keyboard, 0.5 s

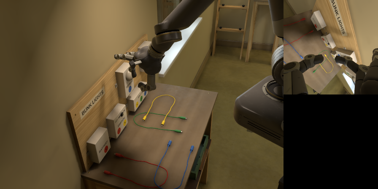R -67 603 996, -47 83 30, -46 -52 72, 32, tips 0 -33 158, 30 125 157, 0 22 160, -30 125 157. Camera 976, -4 56 83, 100 7 0

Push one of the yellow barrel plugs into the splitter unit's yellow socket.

> d10 f46 w37 i10 q20 l7 x12 thumb 0 6 -1 middle 0 -3 -1
